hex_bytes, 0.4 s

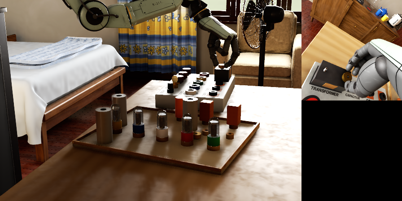R 247 316 1542, 0 100 0, 87 0 -49, 23, tips 16 35 148, 31 77 149, 8 76 149, -13 52 68. Camera 433, -1 28 96, 100 2 0

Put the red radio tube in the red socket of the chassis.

57488A7507F68058D8AC88257BF80A80083C80B80183A8118017DC87D
